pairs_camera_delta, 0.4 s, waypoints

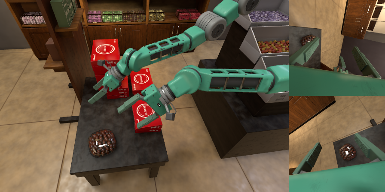R -229 -11 726, -77 57 30, -9 -56 83, 104. L -48 79 578, -81 55 20, -55 -58 -60, 104. Base. Camera 940, 3 -67 -74

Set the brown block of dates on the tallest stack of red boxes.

R: position x=-3 y=+68 z=+75 | L: position x=-3 y=+69 z=+75 | base forward=+0 left=+0 turn_left=+0.0
